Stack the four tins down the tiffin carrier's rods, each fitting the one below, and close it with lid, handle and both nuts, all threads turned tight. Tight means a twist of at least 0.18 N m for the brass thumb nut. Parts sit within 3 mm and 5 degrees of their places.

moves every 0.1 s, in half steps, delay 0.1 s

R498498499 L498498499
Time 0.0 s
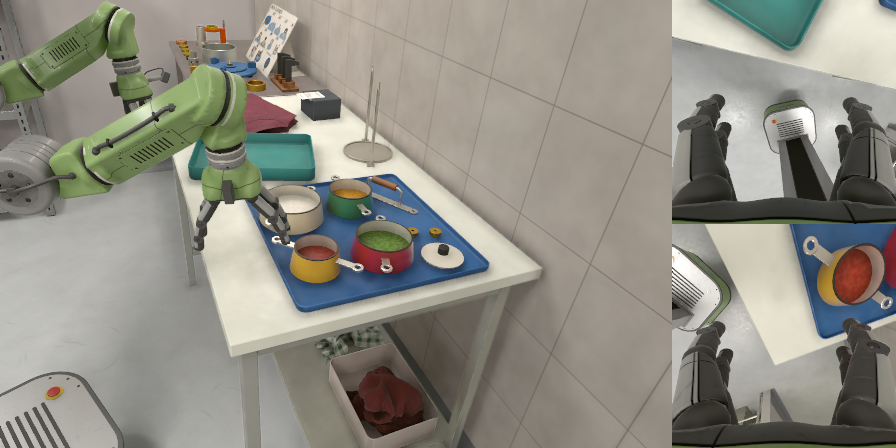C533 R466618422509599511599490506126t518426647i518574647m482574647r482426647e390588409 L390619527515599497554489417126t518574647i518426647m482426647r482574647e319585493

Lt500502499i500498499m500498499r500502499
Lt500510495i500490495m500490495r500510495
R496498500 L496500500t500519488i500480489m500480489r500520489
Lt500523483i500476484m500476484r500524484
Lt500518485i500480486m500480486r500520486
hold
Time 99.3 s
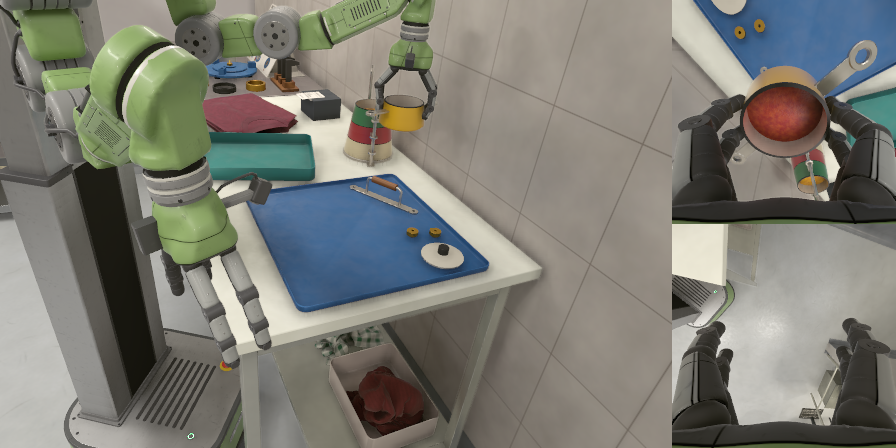C533 R472595349514599498560490420126t518426647i518574647m482574647r482426647e419565406 L545586516500600500401500514084t519551646i518451647m482452647r482550647e473551523

L510464599500466500500t499470497i502544491m502544490r502454491
L506466602500466500500i502544491m502544490r502454491
L503472605501466498500i502544491m502544490r502454491
L499476605503464499500i502544491m502544490r502454491
L494482605502464501500i502544491m502544490r502454491
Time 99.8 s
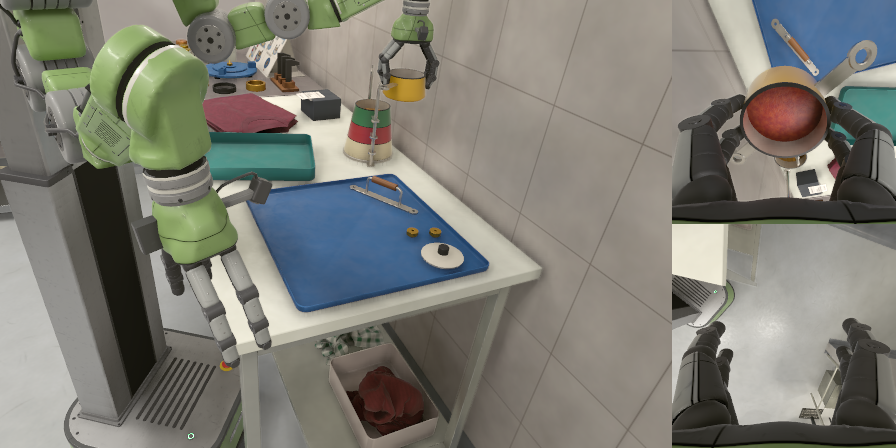C533 R472595349514599498560490420126t518426647i518574647m482574647r482426647e419565406 L547578543500600500402500483084t519551646i518451647m482452647r482550647e475544534

L490486606500464500500i502544491m502544490r502454491
L484492608501464498500i502544491m502544490r502454491
L478496608501464498500i502544491m502544490r502454491
L474496606500464500500i502544491m502544490r502454491
L471496605500462500500i502544491m502544490r502454491
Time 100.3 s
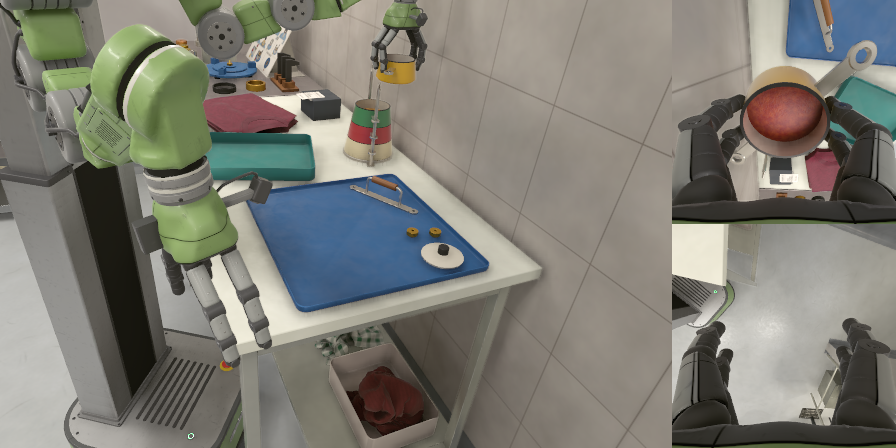C533 R472595349514599498560490420126t518426647i518574647m482574647r482426647e419565406 L543577571500600499412500452084t519551646i518451647m482452647r482550647e475542547

L465498602502462501500i502544491m502544490r502454491
L463500597503466499500i502544491m502544490r502454491
L467518577503472499500i502544491m502544490r502454491
L474534554500480500500i502544491m502544490r502454491
L485546526500490500500i502544491m502544490r502454491
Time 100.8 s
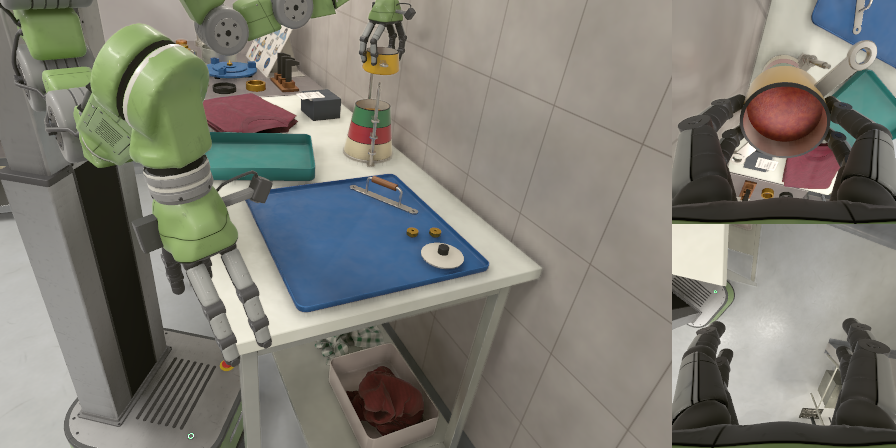C533 R472595350514599498559490420126t518426647i518574647m482574647r482426647e419565406 L535581593500600500429500429084t519551646i518451647m482452647r482550647e473546558

L494542510i502544491m502544490r502454491
L496526499i502544491m502544490r502454491
Li502544491m502544490r502454491
Li502544491m502544490r502454491
Li503544491m502544490r502454491
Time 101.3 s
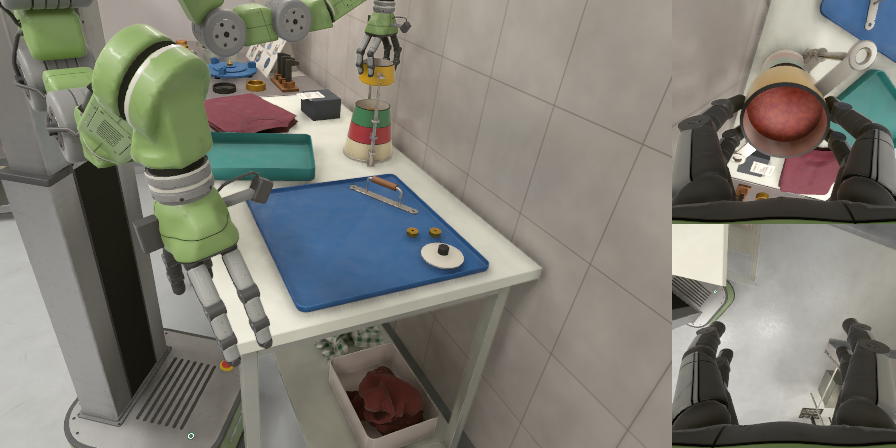C533 R472595350514599498560490420126t518426647i518574647m482574647r482426647e419565406 L535587595500600500430500429084t519551646i518451647m482452647r482550647e472552558

Li503544491m503544490r503454491
Li503544491m503544490r503454491
Li503544491m503544490r503454491
Li503544491m503544490r503454491
Li503544491m503544490r503454491
Li503544491m503544490r503454491
L497496497i503544491m503544490r503454491
L495496496i503544491m503544490r503454491
Li503544491m503544490r503454491
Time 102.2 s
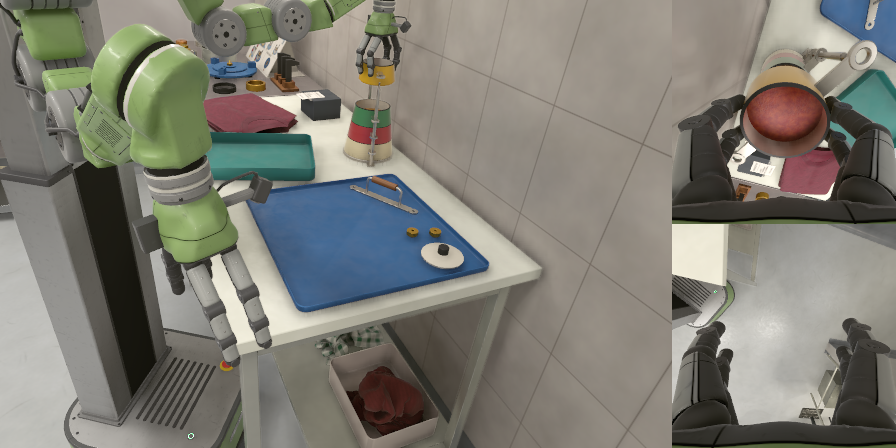C533 R472595350514599498560490420126t518426647i518574647m482574647r482426647e419565406 L535587594500600500430500429084t519551646i518451647m482452647r482550647e472551558

Li503544491m503544490r503454491
Li503544491m503544490r503454491
Lt498470497i503544491m503544490r503454491
L496502499i503544491m503544490r503454491
L494514500500498500500i503544491m503544490r503454491
L493526501i503544491m503544490r503454491e498514499
L493530501i503544491m503544490r503454491e496512499
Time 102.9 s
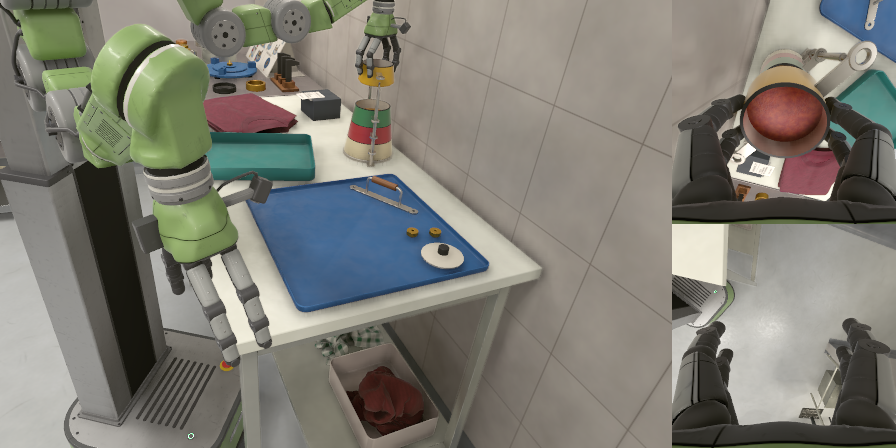C533 R472595350514599498560490420126t518426647i518574647m482574647r482426647e419565406 L534589594500600500431500428084t518551647i518451647m482452647r482550647e471554558

L496530500500500500500i503544491m503544490r503454491e497512497
L496532499i503544491m503544490r503454491e497512497
L498530499i503544491m503544490r503454491e499512497
L498528499i503544491m503544490r503454491e497512497
L496528499i503544491m503544490r503454491
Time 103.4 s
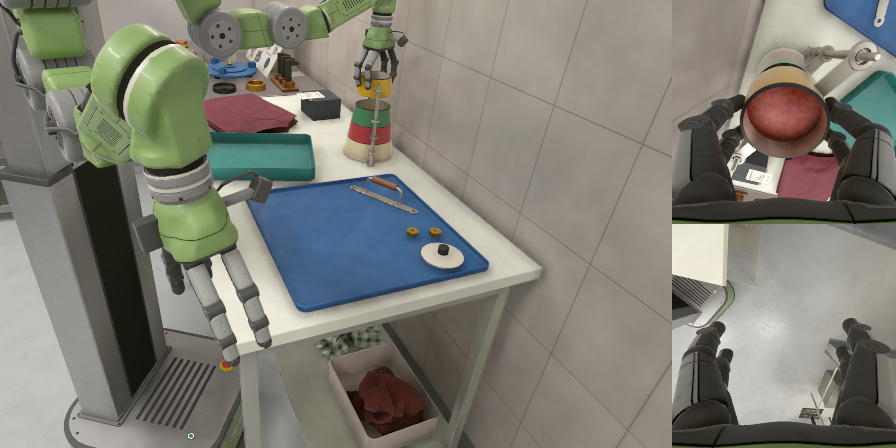C533 R472595350514599498560490420126t518426647i518574647m482574647r482426647e419565406 L534598595500600500431500428084t518551647i518451647m482452647r482550647e470557557

L497526497i503544491m503544490r503454491
L496526499i503544491m503544490r503454491
L498524499i503544491m503544490r503454491
L498518499i503544491m503544490r503454491
Li503544491m503544490r503454491
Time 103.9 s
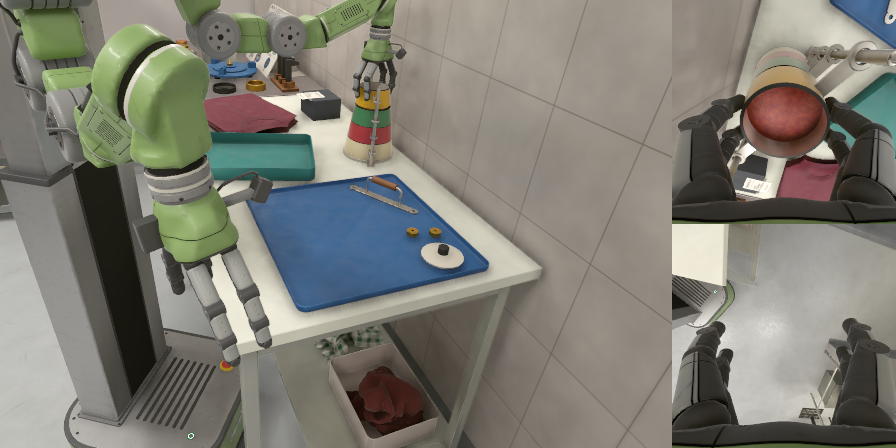C533 R472595350514599498560490420126t518426647i518574647m482574647r482426647e419565406 L534605595500600500431499428084t518551647i518451647m482452647r482550647e469561557

Li503544491m503544490r503454491
Li503544491m503544490r503454491
Li503544491m503544490r503454491
Li503544491m503544490r503454491
L496498499i503544491m503544490r503454491
Li503544491m503544490r503454491
Li503544491m503544490r503454491
L496500499t499483499i502525498m502526497r502474498
Lt500498500i500502500m500503500r500497500
Lt500501500i500499500m500499500r500501500
L498500499t500502500i500499500m500499500r500501500
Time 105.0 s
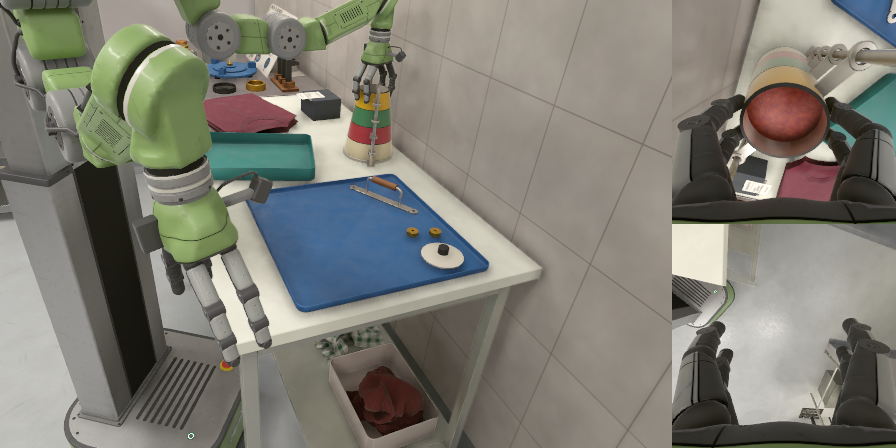C533 R472595350514599498559490420126t518426647i518574647m482574647r482426647e419565406 L534606595500600500431500428086t518552646i518449647m482450647r482551647e469562557

Lt500502500i500499500m500499500r500502500
hold
Lt500501500
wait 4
L498480499t500503500i500496500m500496500r500504500
L498460499
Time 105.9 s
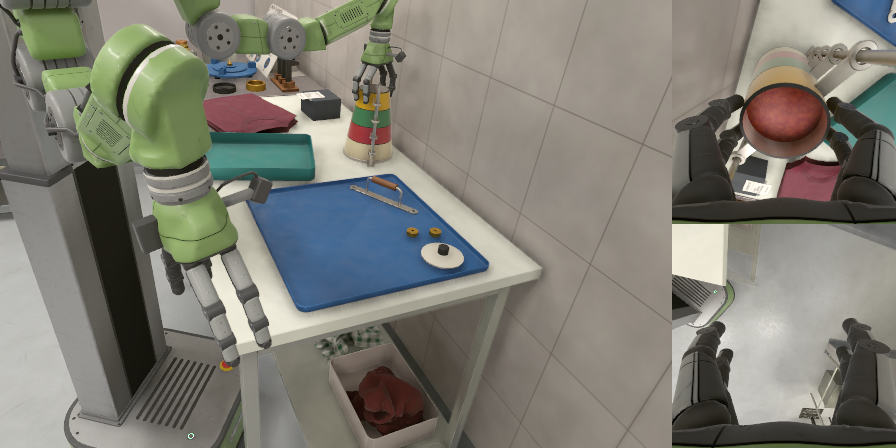C533 R472595350514599498560490420126t518426647i518574647m482574647r482426647e419565406 L534606595500600500431500428091t518555646i518447647m482448647r482553647e469562557

L498434499t500501500m500496500r500503500
L496420499i500499500r500501500
L496410499r500499500
L496414499
L498430499
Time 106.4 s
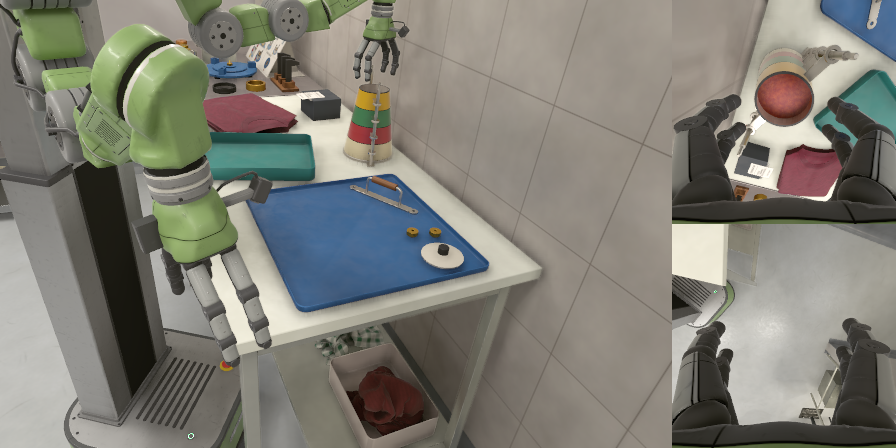C533 R472595350514599498559490420126t518426647i518574647m482574647r482426647e419565406 L534587594500600500431500428096t518556646i518444647m482444647r482556647e470551557

L498452499
L498476499
L497490501
hold
hold
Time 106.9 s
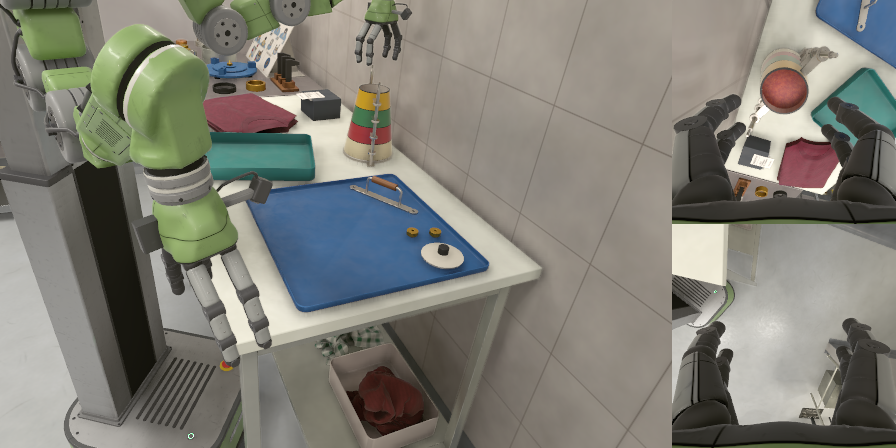C533 R472595350514599498560490420126t518426647i518574647m482574647r482426647e419565406 L534579595500600500431500428096t518556646i518444647m482444647r482556647e471542558

B501499499
B505492489
B512479472
B517468456
B519464451
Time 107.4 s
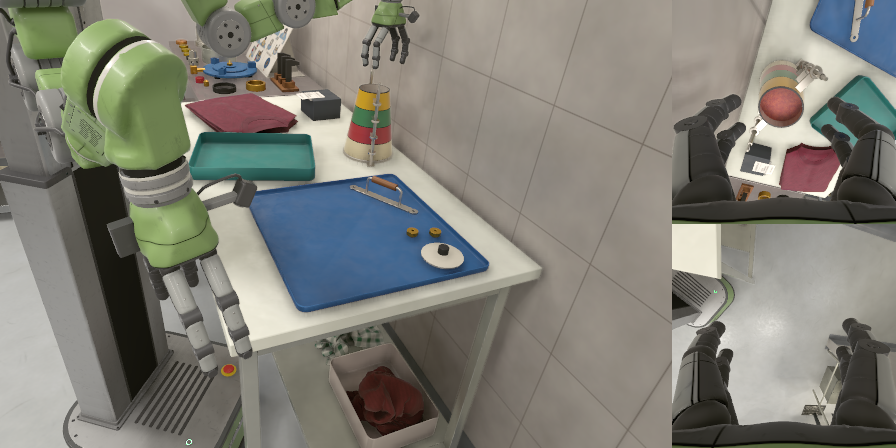C533 R464594339514599496554489416126t518426647i518574647m482574647r482426647e416565396 L543580579500600499426499433096t518556646i518444647m482444647r482556647e479542544

B517470459
B511482477
hold
hold
hold
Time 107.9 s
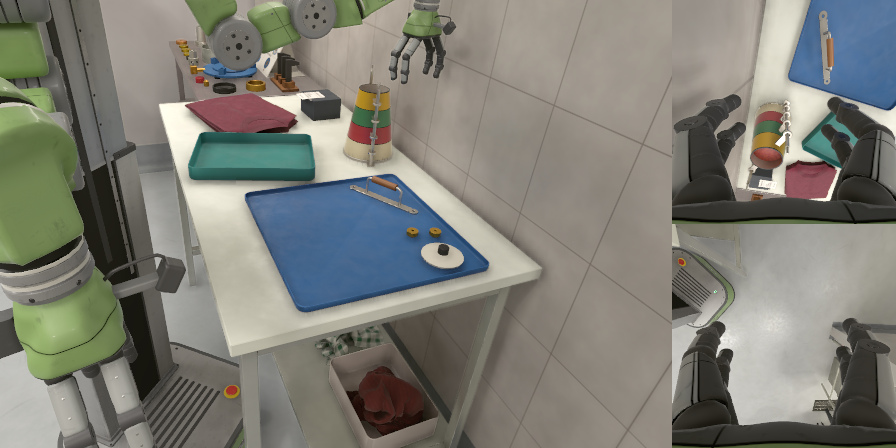C533 R456596320514599497547490412126t518426647i518574647m482574647r482426647e412564386 L553579553500600501421500439096t518556646i518444647m482444647r482556647e486543528

hold
hold
hold
hold
hold
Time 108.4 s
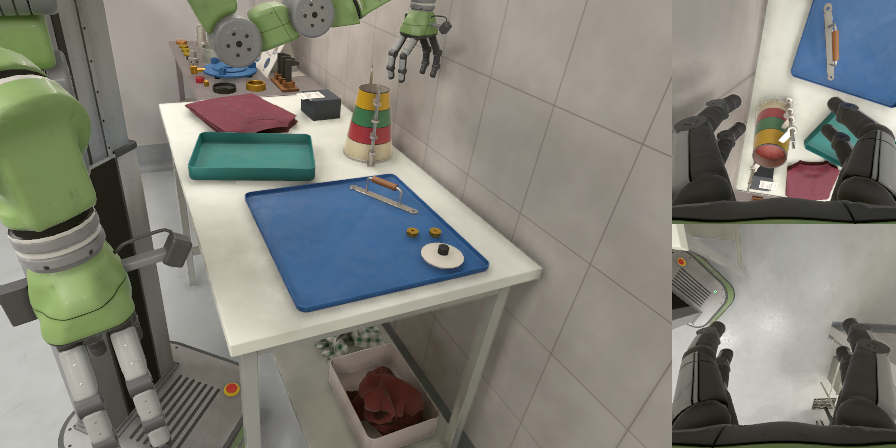C533 R456596321514599496547490412126t518426647i518574647m482574647r482426647e412565385 L554579555500600500421500439096t519556646i518444647m482444647r482556647e486542528

hold
hold
L499502502500508500500t500496500i500504500m500504500r500496500
R500500500 L505500487501518498500t500490500i500509500m500509500r500490500e503496493
L510498474501528496500t500488500i500512500m500512500r500488500e501496487
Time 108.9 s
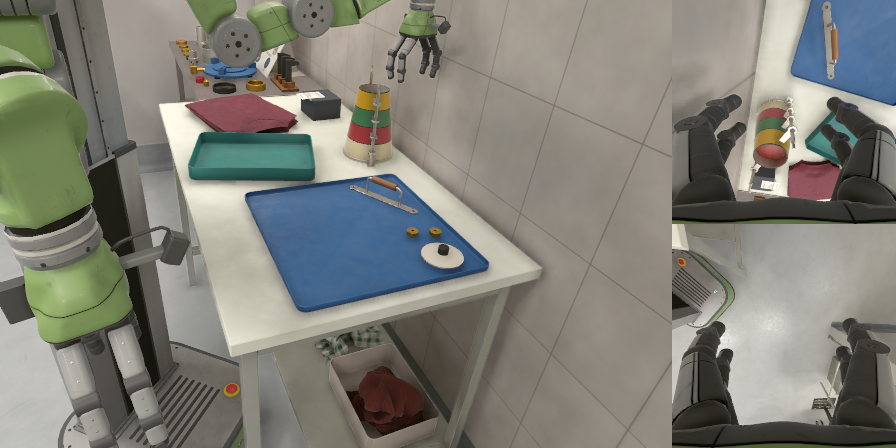C533 R456595323514599496547490412126t518426647i518574647m482574647r482426647e412565385 L554579555500600500417500444088t518552646i518447647m482448647r482552647e486542527

L510496470504534495500t500491500i500512500m500512500r500488500e502498486
L510496470504538495500t500495500i500512500m500512500r500488500e502502486
L509496473502540494500t500496500i500512500m500512500r500488500e502502486
L508500475503540497500t500495500i500512500m500512500r500488500e500500485
L510500476503540497500t500493500i500511500m500511500r500489500
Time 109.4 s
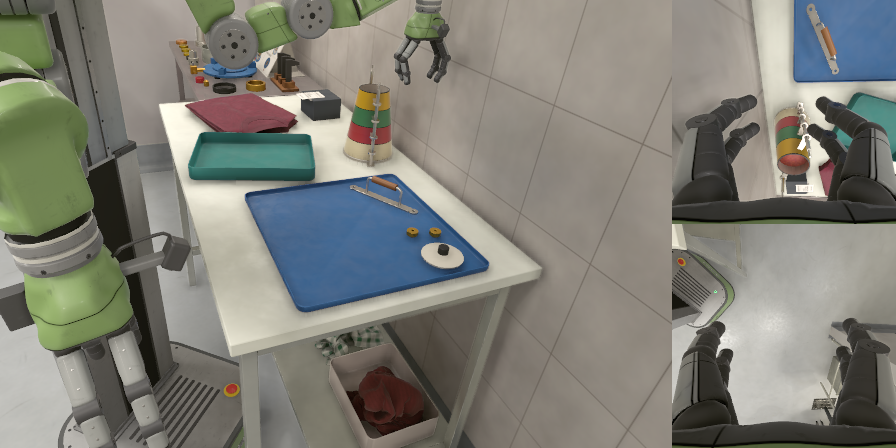C533 R456595322514599496547490412126t518426647i518574647m482574647r482426647e412564385 L557579547504600502403505474059t518541646i518465647m482466647r482534647e485542523

L511498472503540497500t500489500i500505500m500505500r500495500
L510498470504540495500t500488500i500504500m500504500r500496500
L508498469504538495500t500497500i500507499m500507499r500493499
L508498471506538496500t500489497i500521494m500521494r500479494
L509498473505540498500t500499500i500502500m500501500r500499500
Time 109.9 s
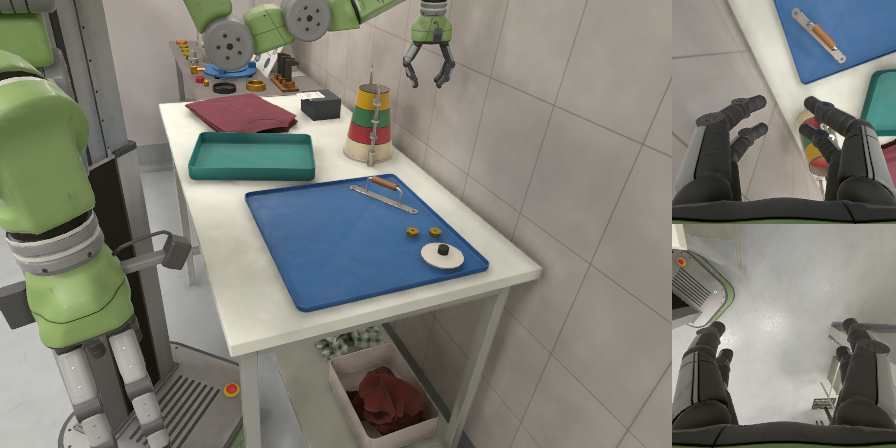C533 R456595322514599496547490412126t518426647i518574647m482574647r482426647e412564385 L560579540508600504401508506039t518530647i518474646m482475646r482525646e485543520

L509502473505540498500t500489498i500509498m500509498r500492498
L507504473505540498500t500502502i500490503m500489503r500511503
L507506473506540496500t500502501
L506508474508540497500
L504510474507538499500
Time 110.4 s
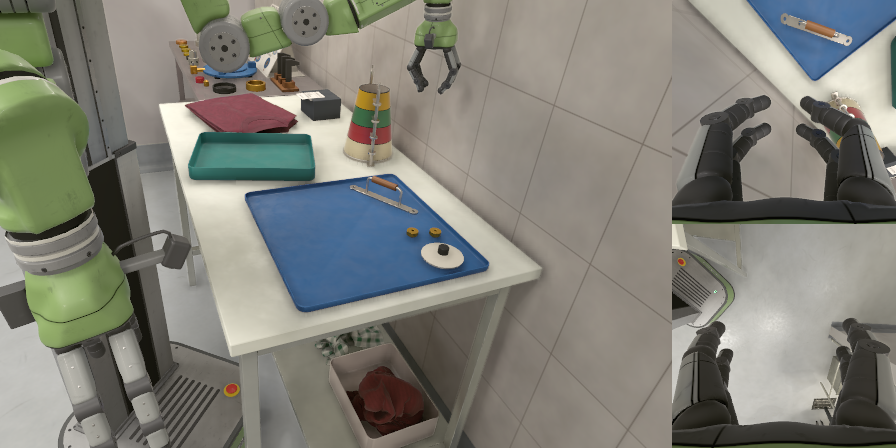C533 R456595322514599496547490412126t518426647i518574647m482574647r482426647e412564385 L563580533512599505410509542034t518526647i518476647m482475646r482525646e484544516

L504510474507538499500i500498500m500499500
L506512474507538499500
L506514474508540497500
L505514476508540497500
L503514475509540499500
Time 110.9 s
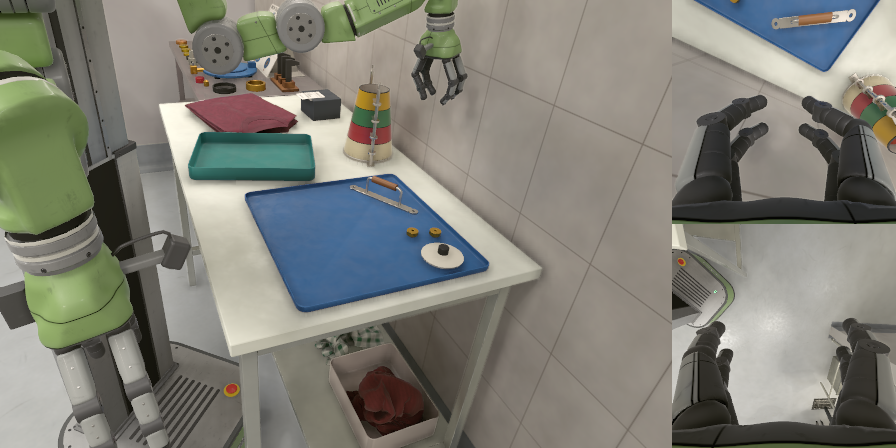C533 R456595322514599496547490412126t518426647i518574647m482574647r482426647e412564385 L565584527516598508430506572037t518527647i518473647m482473647r482527647e483547513

L504510474509538499500
L502512473509538499500
L504512474510538497500
L504512474510540497500
L502514475509540499500
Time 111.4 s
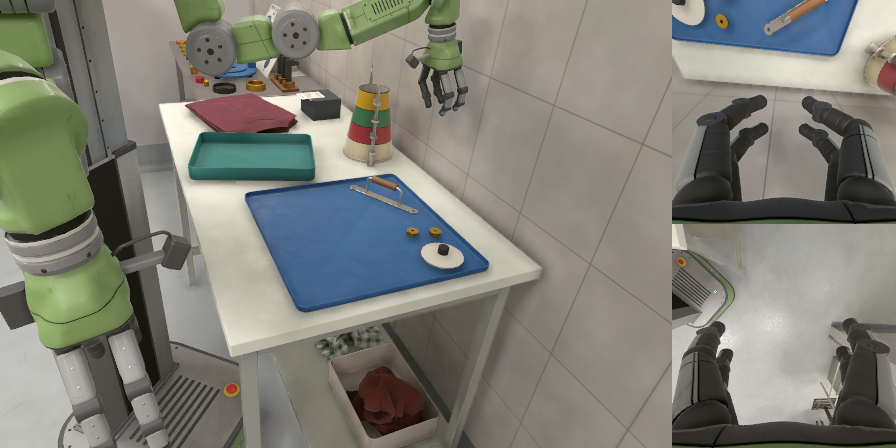C533 R456595322514599496547490412126t518426647i518574647m482574647r482426647e412564385 L567588519521597510463499593037t518527647i518473647m482473647r482527647e481550508

L502512475511538500500
L502514475511538500500
L504512474512538498500
L502512473511538500500
L502512475511538500500
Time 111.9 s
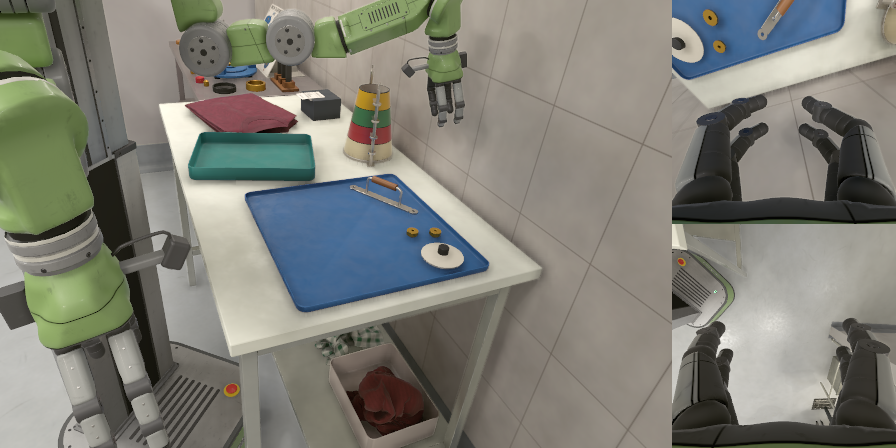C533 R456595322514599496547490412126t518426647i518574647m482574647r482426647e412564385 L568591512524596512497489599037t518527647i518473647m482473647r482527647e479552505

L502514475511538500500
L500514474512538498500
L500514474513538499500
L502512475513538501500
L500512472513538501500
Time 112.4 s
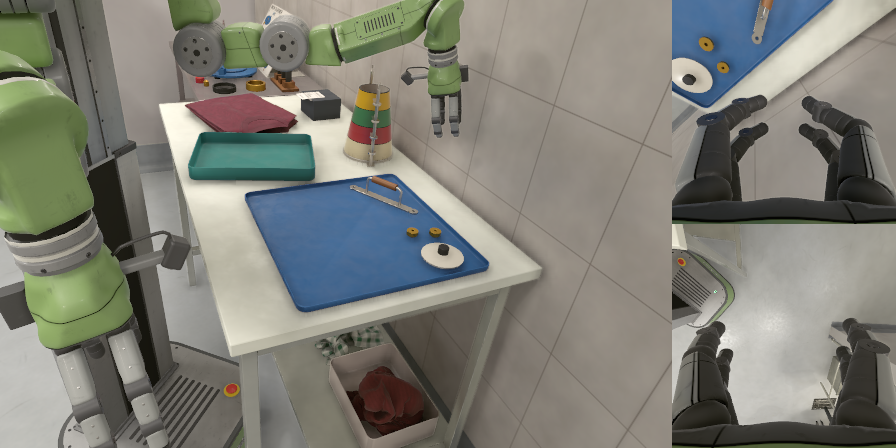C533 R456595322514599496547490412126t518426647i518574647m482574647r482426647e412564385 L569595505528595513531478593037t518527647i518473647m482473647r482527647e477554502

L500512472513538501500
L500514474515536500500
L500512474514536502500
L500514474514538502500
L500512474514538502500
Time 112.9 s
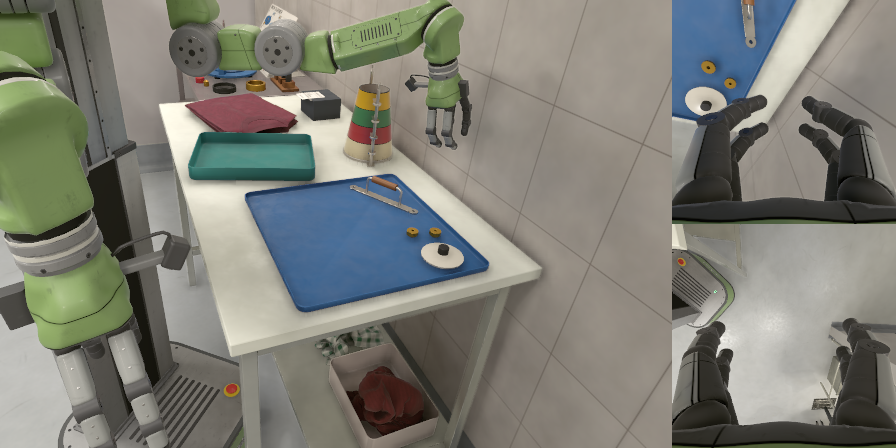C533 R456595322514599496547490412126t518426647i518574647m482574647r482426647e412564385 L570598498532594515560468573037t518527647i518473647m482473647r482527647e475556499

L497514475514536502500
L498512473515536500500
L498512473515538500500
L498512473514538502500
L500512474516536502500
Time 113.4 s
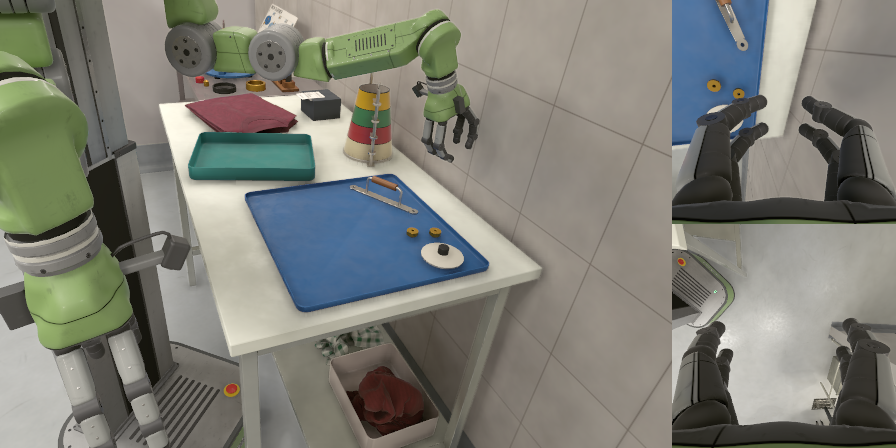C533 R456595322514599496547490412126t518426647i518574647m482574647r482426647e412564385 L570602490536592516581460544037t518527647i518473647m482473647r482527647e473558496

L498514473516536502500
L498514473516536502500
L497514475516536502500
L497512475516536502500
L495512474518536503500
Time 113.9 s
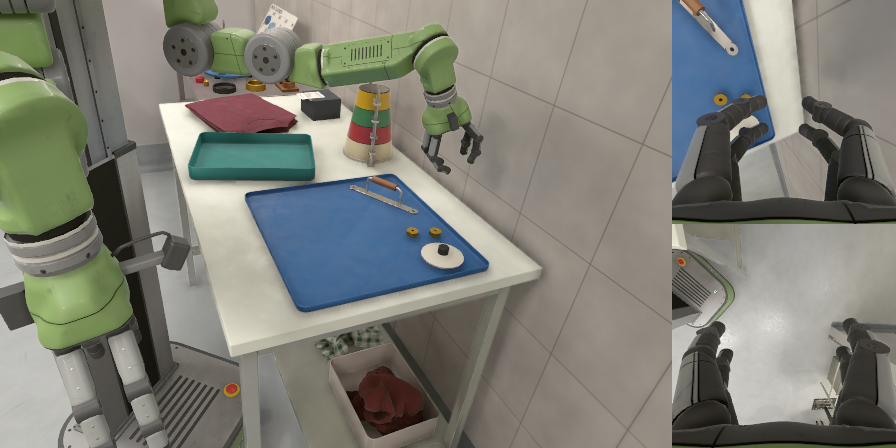C533 R456595322514599496547490412126t518426647i518574647m482574647r482426647e412564385 L570605484539590518590458513037t518527647i518473647m482473647r482527647e472559494

L496514473518536503500
L496514473518534503500
L496512473518534503500
L495512474518536503500
L495514474518536503500
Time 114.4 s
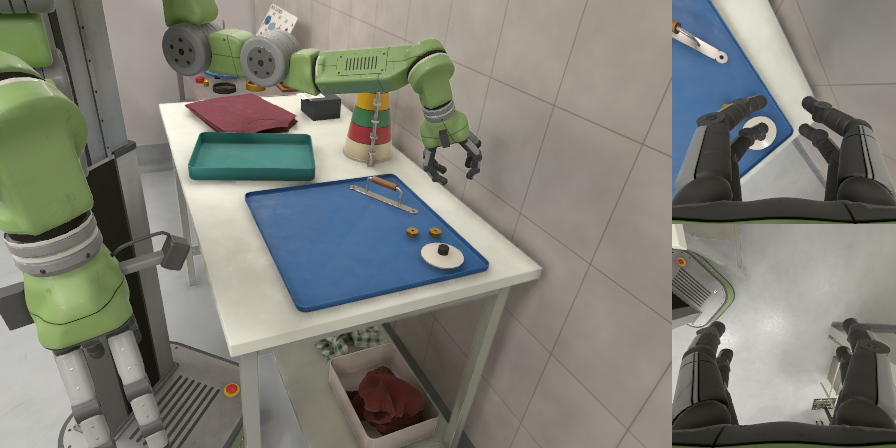C533 R456595322514599496547490412126t518426647i518574647m482574647r482426647e412564385 L570609476543588520589463473037t518527647i518473647m482473647r482527647e471560490

L493514474518534503500
L493512474519534501500
L493512474521534502500
L495512474520534504500
L495512474520534504500
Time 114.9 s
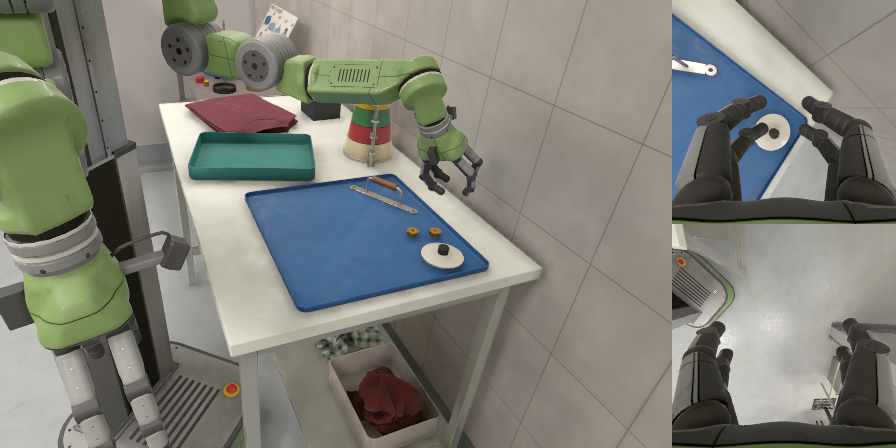C533 R456595322514599496547490412126t518426647i518574647m482574647r482426647e412564385 L569613468547586522576473441037t518527647i518473647m482473647r482527647e469560487

L493514474520534504500
L493514474520534504500
L493514474522534505500
L493516474522534505500
L493522475520532504500e499516487
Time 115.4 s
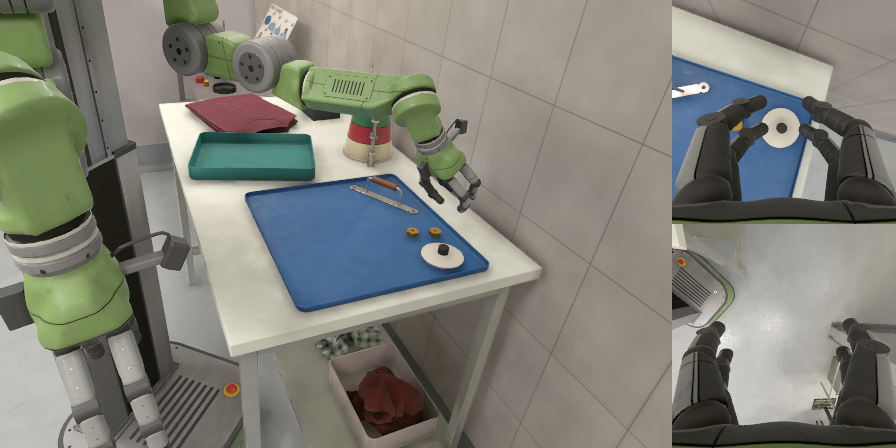C533 R456595322514599496547490412126t518426647i518574647m482574647r482426647e412564385 L568617462550583524557488419037t518527647i518473647m482473647r482527647e469561485

L493548480516526504500e500526489
L494572487512518503500
L497570492506510500500
L498556499
L499530502
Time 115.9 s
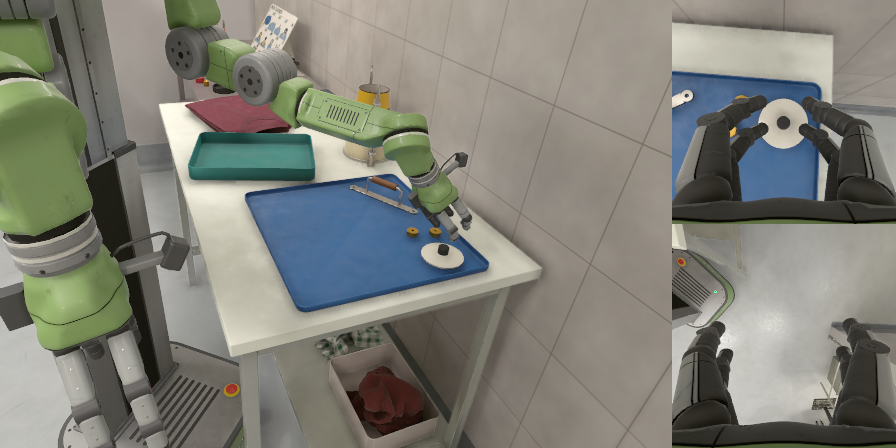C533 R456595322514599496547490412126t518426647i518574647m482574647r482426647e412565385 L567632457552582524543500409037t518527647i518473647m482473647r482527647e469567482

hold
L497500503
hold
hold
hold
L501498503
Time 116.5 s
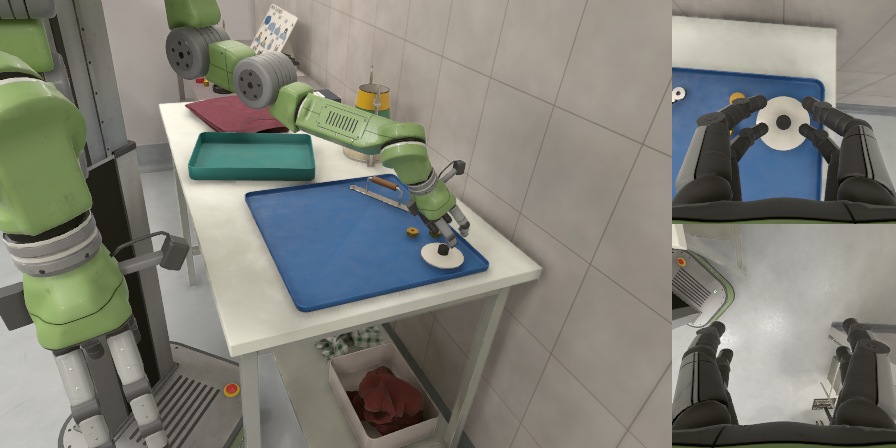C533 R456595322514599496547490412126t518426647i518574647m482574647r482426647e412565385 L567634457552582524543499409037t518527647i518473647m482473647r482527647e469568482

hold
L501500503
hold
hold
hold
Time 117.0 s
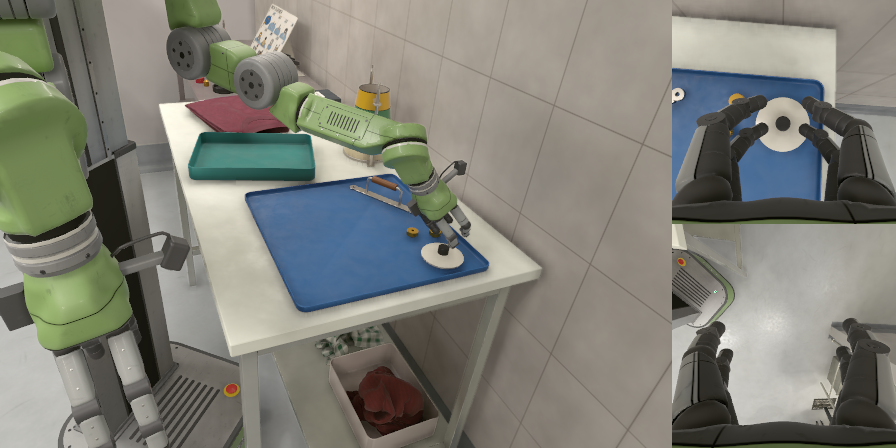C533 R456595322514599496547490412126t518426647i518574647m482574647r482426647e412565385 L567634457552582524543499410037t518527647i518473647m482473647r482527647e469568482

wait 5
L502508505t500499500i500501500m500501500r500499500
L507516509502500501500t500495499i500508498m500508498r500492498
L507524509t500498500i500503500m500502500r500498500
L507524505500502500500t500496499i500505499m500505499r500495499
L501526503t500490497i500513496m500513496r500487496
L499522502t500498500i500503500m500503500r500497500
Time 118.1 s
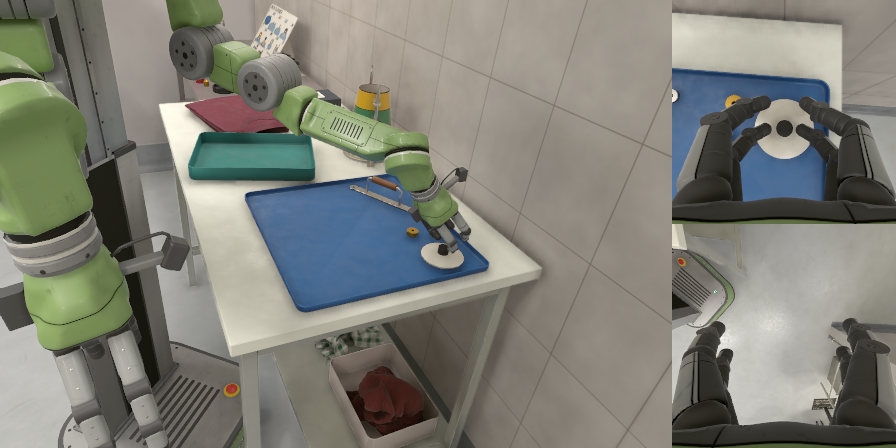C533 R456595322514599496547490412126t518426647i518574647m482574647r482426647e412565385 L569639459552582524542500409028t518523646i518478646m482478646r482522646e472569481

L497514503t500502501i500496501m500496501r500503501
Lm500493503r500507503
hold
Lt500498501i500502501m500502501r500498501
Lt500496501m500506500r500494500
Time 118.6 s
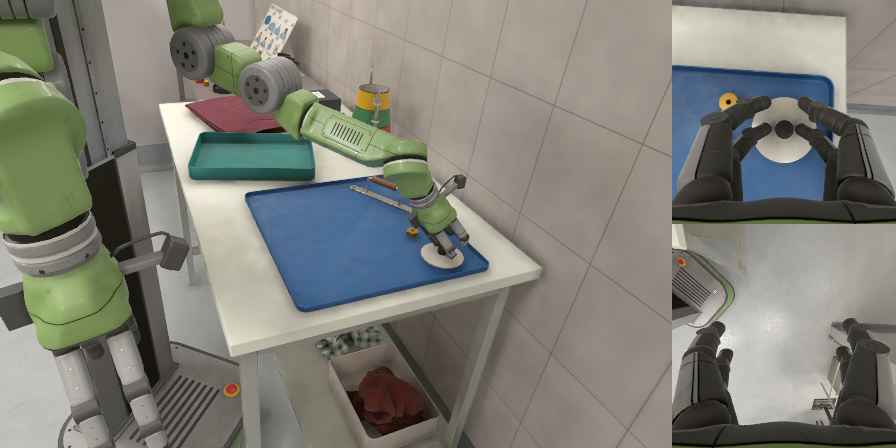C533 R456595322514599496547490412126t518426647i518574647m482574647r482426647e412565385 L569642459552582524542500409029t518523646i518477646m482476647r482523647e472570481

Lt500495500i500504500m500507499
Lt500494500i500505500m500507500r500494500
Lt500494500i500506500m500506500r500499500
Lt500494500m500501500
L499500502t500494500i500505500m500500499
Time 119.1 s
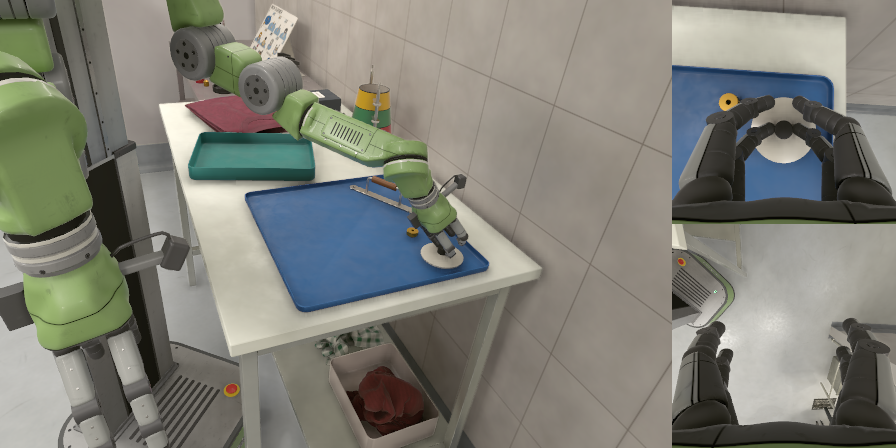C533 R456595322514599496547490412126t518426647i518574647m482574647r482426647e412565385 L569642459552582524542500409014t518514647i518484647m482483648r482519648e472570481

Lt500494500i500506500
Lt500494500i500506500
Lt500494499i500506499r500499499
Lt500496500i500506500
Lt500498499i500503499m500504499r500495499
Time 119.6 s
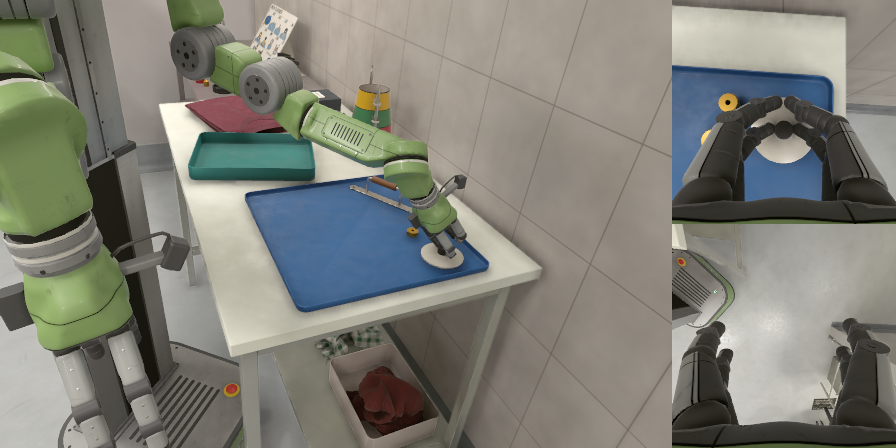C533 R456595322514599496547490412126t518426647i518574647m482574647r482426647e412565385 L569642459552582524542500409000t518506647i518491647m482482647r482519647e472570481

Lt500494497i500510495m500512496r500487496
Lt500497498i500504497m500506498r500493498
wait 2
L499476502
L499448504m500506498
L502418512
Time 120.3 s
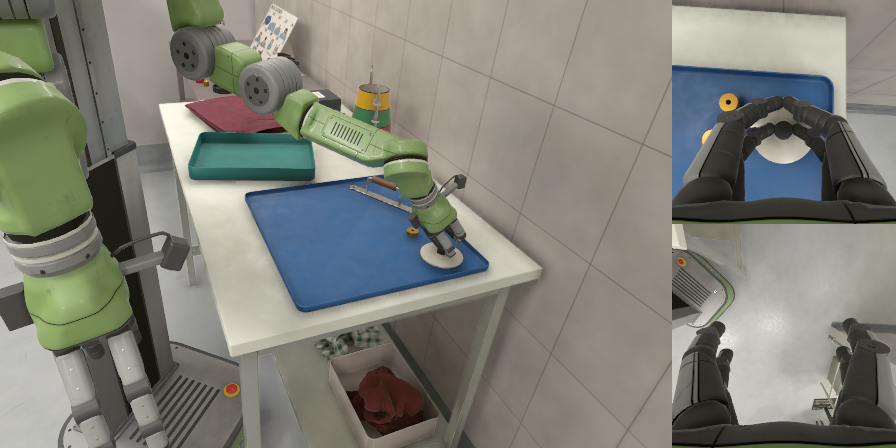C533 R456595322514599496547490412126t518426647i518574647m482574647r482426647e412565385 L569641459552582524542500409000t518505646i518492646m482482647r482517647e471570481

L505404526500498500500
L513410553500496500500
L521428582500494500500
L522446601499494502500t500498499
L521452608500494500500
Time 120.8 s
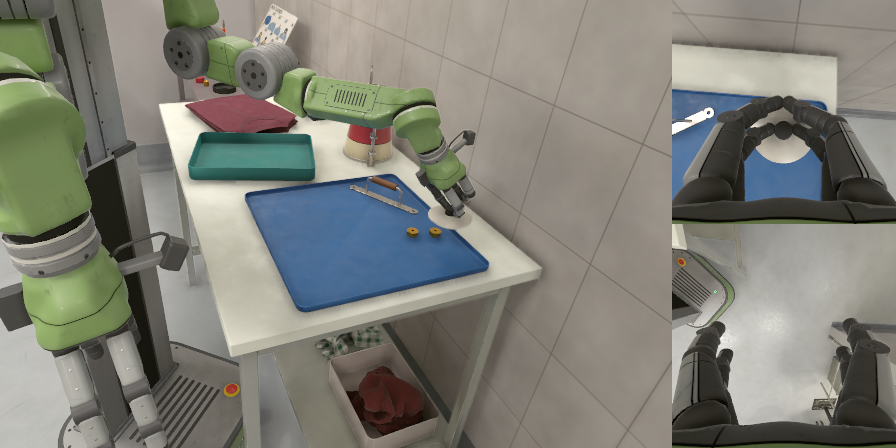C533 R456595322514599496547490412126t518426647i518574647m482574647r482426647e412565385 L572618471552582525544500410000t518505646i518492646m482482647r482517647e470563489

L516458610502494501500
L512458610502494501500
L505456610500494500500e500482537
L501458610500492500500e498488536
L497458609t500498499e499494534
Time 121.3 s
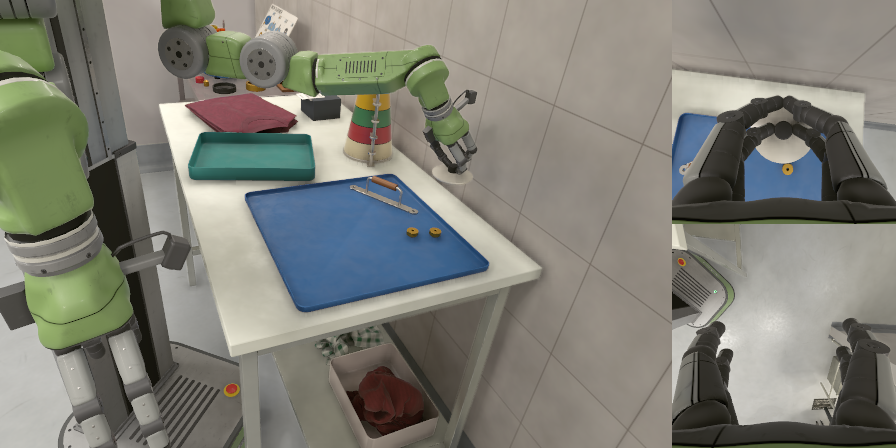C533 R456595322514599496547490412126t518426647i518574647m482574647r482426647e412564385 L576608499550582527548500412000t518505646i518492646m482482647r482517647e469560498

Re503500499 L493460609502494501500e500508532
L491456608500494500500
L486458609500492500500
L480456608502492501500
L477458605502494501500
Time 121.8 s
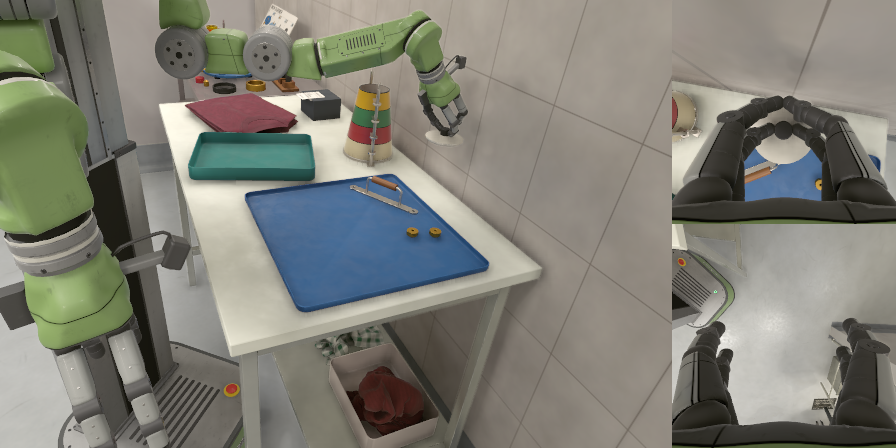C533 R456595322514599496547490412126t518426647i518574647m482574647r482426647e412564385 L574598525548582529553500415000t518505646i518492646m482482647r482517647e468560506

L473456604500494500500
L469458604500494500500
L463458604502494501500
L460458600502494501500
L456458599501492498500
